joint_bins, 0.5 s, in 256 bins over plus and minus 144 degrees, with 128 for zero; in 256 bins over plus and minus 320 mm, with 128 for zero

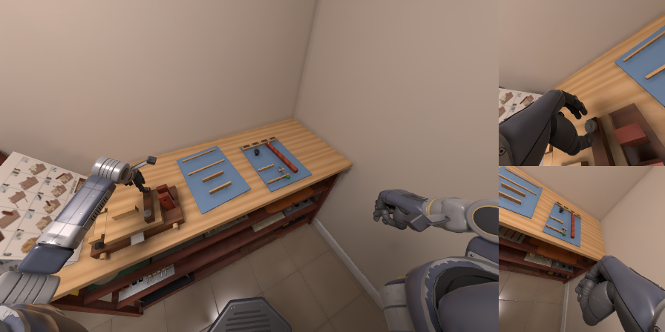R joints 106 42 -52 129 65 -105 -7, 304 -390 262, -1 0 -100, 100 1 -1, 0, tips 21 44 80, 17 48 124, 6 44 75, -10 40 66, -22 38 59. L joints 60 57 -73 80 29 -72 45, 579 405 143, 0 0 -100, -86 -51 0, 35, tips 15 -22 124, 24 -71 125, 6 -72 126, -10 -40 66, -22 -39 60. Torso joints 689. Base. Camera 113 -7 702, 70 -6 -72, -9 -100 0

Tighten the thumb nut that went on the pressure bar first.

128 128 128 128 128 128 128 0 128 128 128 128 128 128 128 128 128 128 128 128 128 128 128 128 126 127 126 127 130 127 92 128 128 128 128 128 128 128 128 128 128 128 128 128 128 128 128 128 128 128
